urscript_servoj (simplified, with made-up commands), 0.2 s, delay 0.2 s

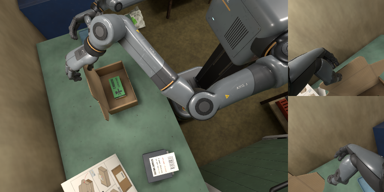R joints 12 45 -8 101 56 -33 66, 683 -289 986, 43 80 -41, 88 -47 0, 62, tips 17 7 124, 27 85 125, 6 86 125, -16 86 121. L joints 73 21 -49 82 31 -88 60, 694 -42 1109, 14 0 -99, -99 1 -14, 26, tips 17 -25 123, 25 -68 124, 6 -68 125, -14 -68 121. Torso joints 653. Base. Camera 579 294 1657, -10 -28 -96, -93 36 -1
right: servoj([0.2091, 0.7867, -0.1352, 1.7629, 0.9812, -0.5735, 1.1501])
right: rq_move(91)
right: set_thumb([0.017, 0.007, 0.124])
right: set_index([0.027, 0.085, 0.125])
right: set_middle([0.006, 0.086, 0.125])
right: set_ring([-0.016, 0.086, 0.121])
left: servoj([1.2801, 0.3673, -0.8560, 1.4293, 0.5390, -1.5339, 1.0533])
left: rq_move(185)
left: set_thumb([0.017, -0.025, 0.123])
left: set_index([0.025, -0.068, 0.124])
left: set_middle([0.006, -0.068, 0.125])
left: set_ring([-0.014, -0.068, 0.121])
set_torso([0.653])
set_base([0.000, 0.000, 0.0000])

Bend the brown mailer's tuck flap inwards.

right: servoj([0.2171, 0.7722, -0.1426, 1.7637, 0.9547, -0.5774, 1.1662])
right: rq_move(174)
right: set_thumb([0.017, 0.023, 0.124])
right: set_index([0.025, 0.071, 0.125])
right: set_middle([0.006, 0.068, 0.125])
right: set_ring([-0.014, 0.069, 0.121])
left: servoj([1.2412, 0.3740, -0.8881, 1.4451, 0.5171, -1.5016, 1.0788])
left: rq_move(186)
left: set_index([0.025, -0.067, 0.125])
left: set_ring([-0.015, -0.068, 0.121])
